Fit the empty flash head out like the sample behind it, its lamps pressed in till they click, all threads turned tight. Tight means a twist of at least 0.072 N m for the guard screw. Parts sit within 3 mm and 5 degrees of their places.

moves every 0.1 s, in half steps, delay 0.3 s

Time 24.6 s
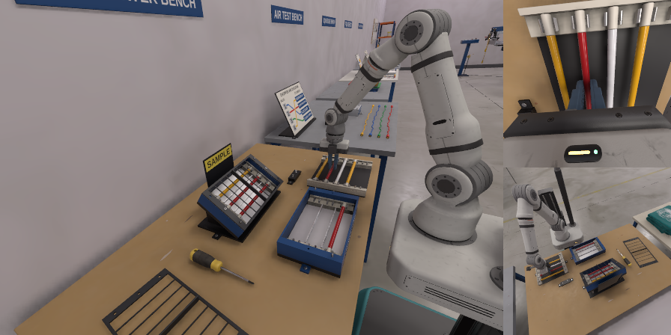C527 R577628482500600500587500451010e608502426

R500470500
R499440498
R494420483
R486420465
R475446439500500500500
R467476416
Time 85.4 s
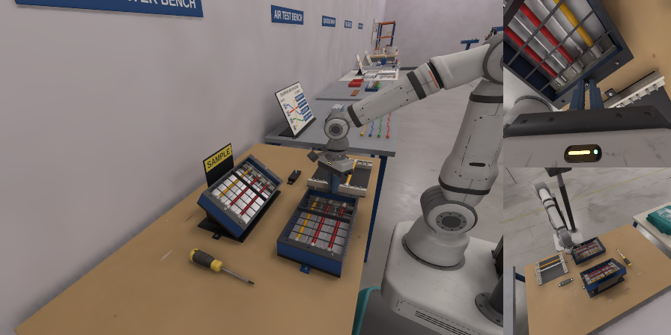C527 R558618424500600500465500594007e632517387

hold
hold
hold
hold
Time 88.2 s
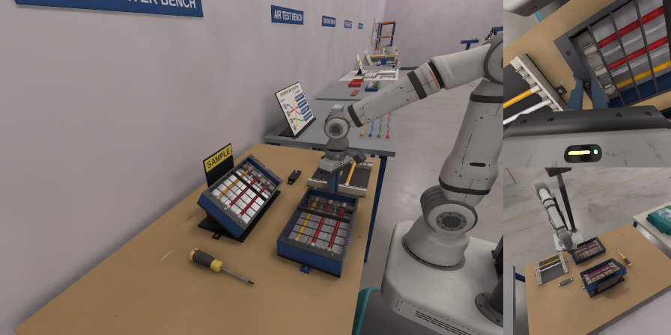C527 R558618424500600500427500432013e633517387

R500500500498392501500
R500500500501392502500
R500500500501392502500
R500500500498390501500
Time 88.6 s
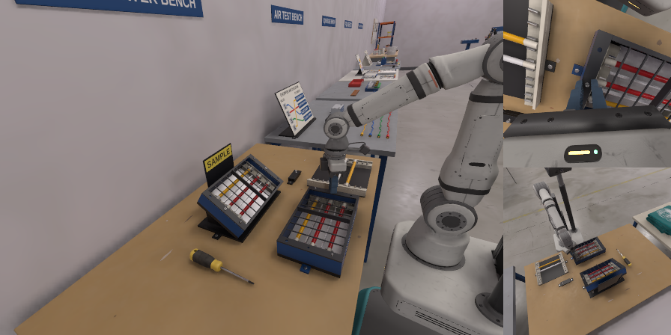C527 R558618424500600500500500400013e632517387

R500500500498390501500
R500500500498392501500
R500498500498392501500
R500500500499392503500
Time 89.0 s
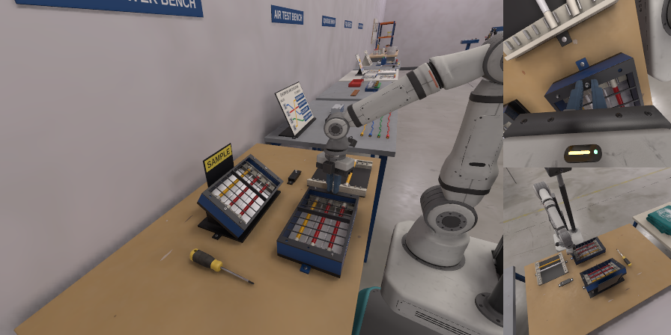C527 R558618424500600500573500432013e632517387

R500500500501392502500
R500500500500392500500
R500500500498392501500
R500500500498408501500
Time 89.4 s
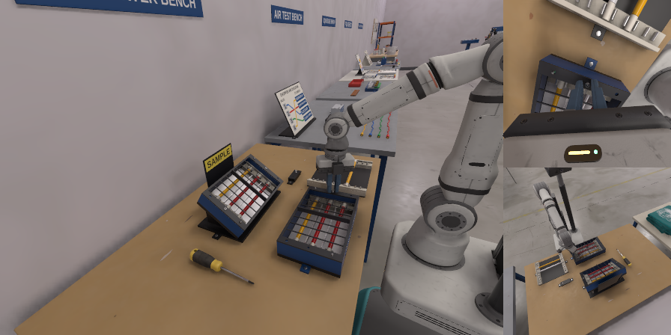C527 R558618424500600500600500506013e632517387

R502500499498436501500
R500500500500464500500
R500500500500486500500
R500500500
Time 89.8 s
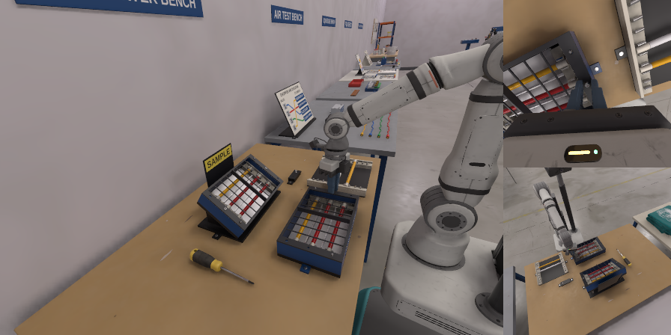C527 R558618424500600500571500571013e632517387

hold
hold
hold
hold
hold
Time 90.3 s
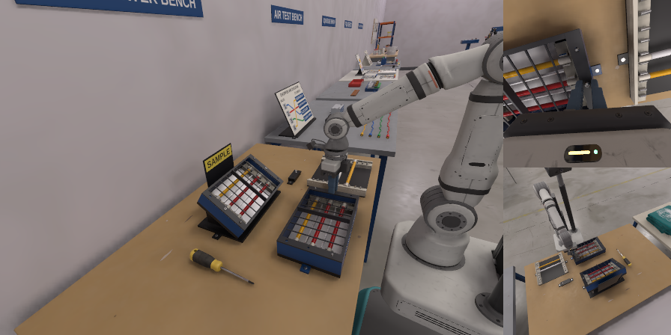C527 R558618424500600500563500578013e632517387

R500502500
hold
hold
hold
R500498500500500500487
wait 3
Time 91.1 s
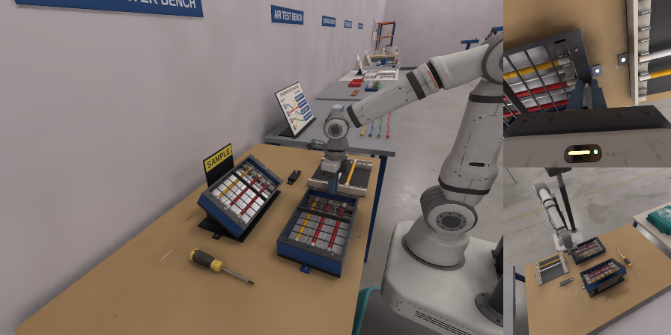C527 R558618424500600500563500578013e632517387

hold
hold
R500500500500524500500
R500500500502568499500
R500500500502600499500
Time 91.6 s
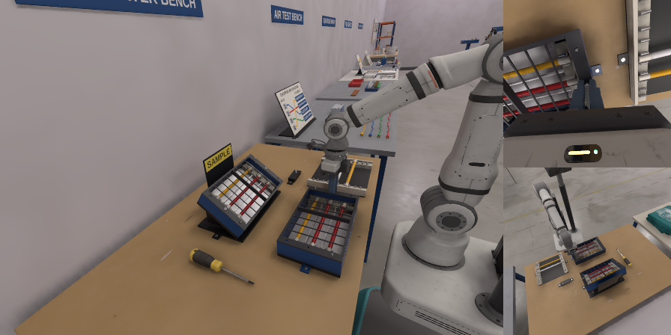C527 R558618424500600500563500578008e632517387

R500500500502610499500
R500500500502612499500
R500500500502612499500
R500500500502610499500
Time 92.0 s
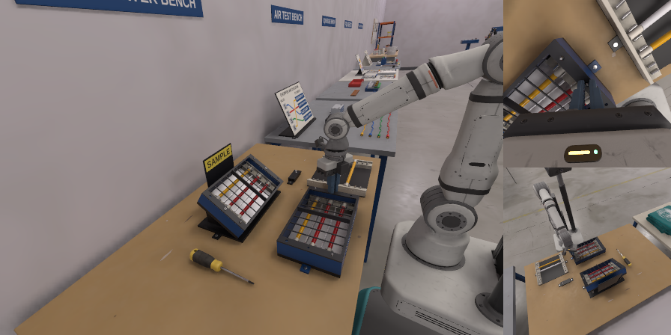C527 R558618424500600500594500534008e632517387

R500500500501610497500
R500500500499610498500
R500500500500612500500
R500500500502612499500
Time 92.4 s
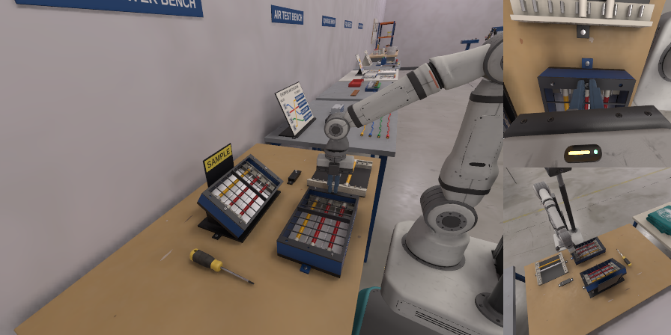C527 R558618424500600500588500453008e633517387

R500500500501610497500
R500500500501610497500
R500500500502612499500
R500500500502612499500
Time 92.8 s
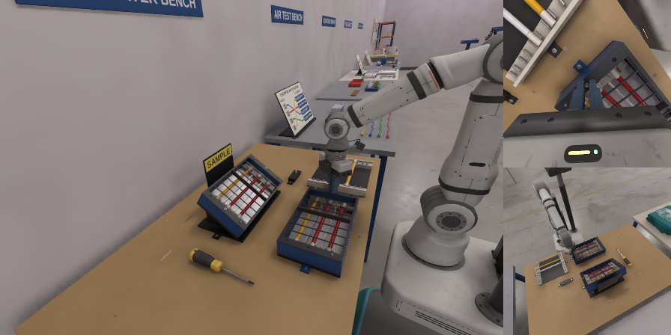C527 R558618424500600500524500403008e632517387

R500500500502610499500
R500500500502610499500
R500500500502612499500
R500500500502612499500
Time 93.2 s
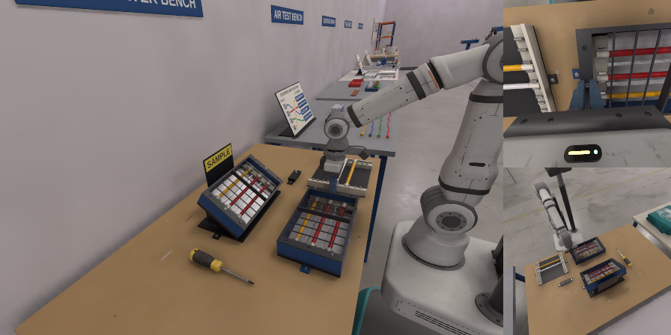C527 R558618424500600500444500417008e632517387

R500500500502610499500
R500500500500610500500
R500500500500612500500
R500500500502612499500
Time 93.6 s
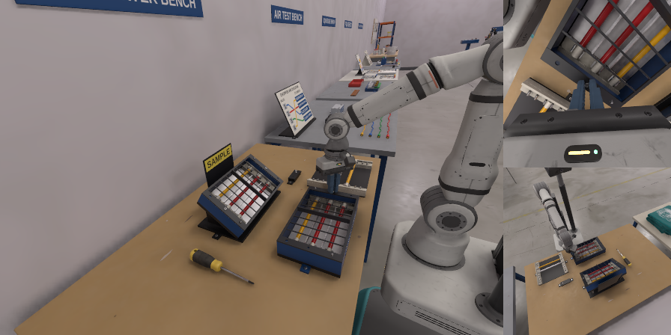C527 R558618424500600500401500486008e632517387

R500500500501610497500
R500500500501610497500
R500500500502612499500
R500500500502612499500
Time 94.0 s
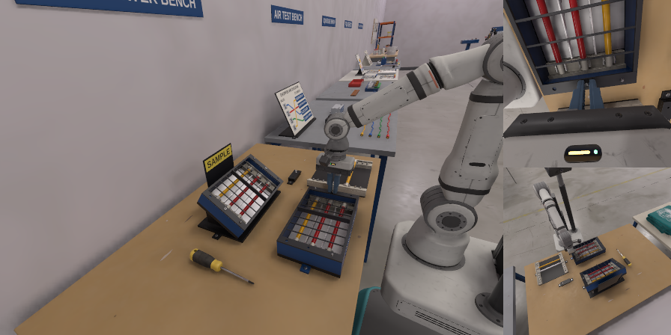C527 R558618424500600500423500564008e632517387

R500500500502610499500
R500500500502586499500
R500500500500542500500
hold
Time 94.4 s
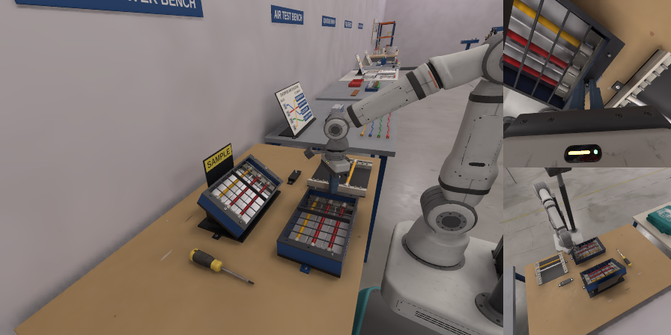C527 R558618424500600500496500600008e632517387

hold
R500500500500500500510
R500500500500500500505
hold
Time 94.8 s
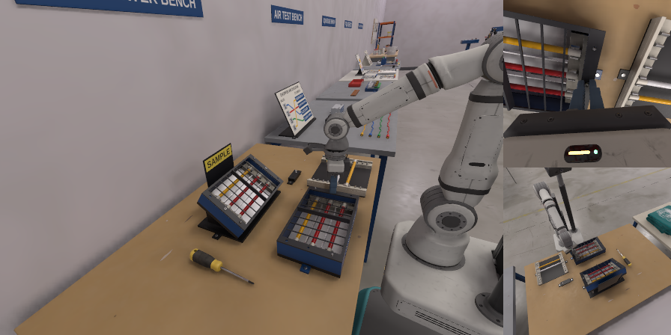C527 R558618424500600500525500597008e632517387

hold
hold
hold
R500498500500492500500
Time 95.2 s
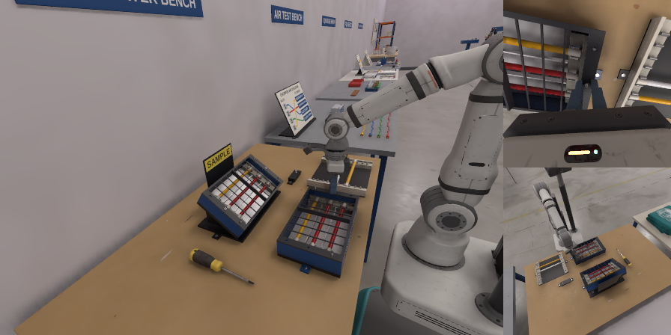C527 R558618424500600500525500597012e632517387

R500498500500454500500
R500500500501414502500
R500500500499396503500
R502500499498392501500
R500500500498392501500
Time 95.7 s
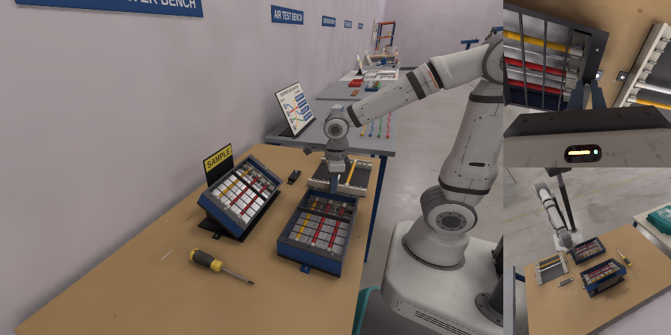C527 R558618424500600500510500599013e632517387

R500500500498392501500
R500500500498392501500
R500500500500392500500
R500500500500392500500
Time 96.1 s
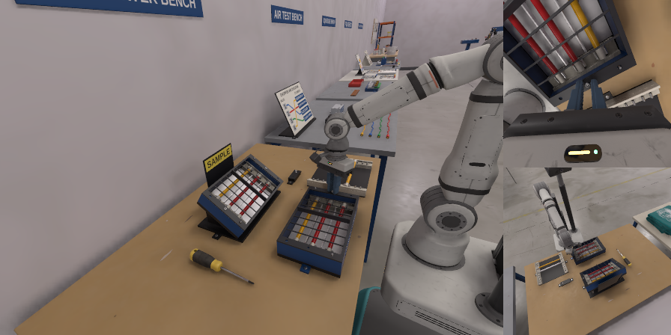C527 R558618424500600500436500577013e632517387

R500498500498390501500
R500498500498390501500
R500500500498392501500
R500500500498392501500
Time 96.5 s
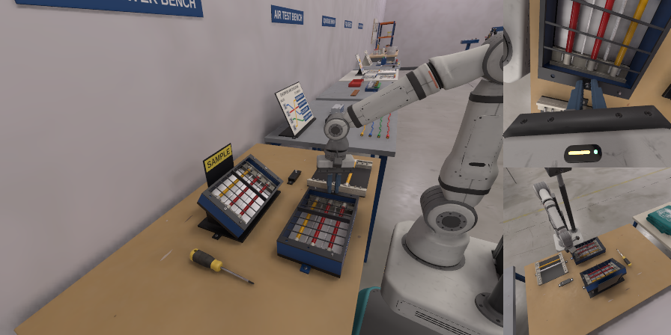C527 R558618424500600500400500506013e632517387

R500500500498392501500
R500500500498392501500
R500500500498392501500
R500500500499392503500
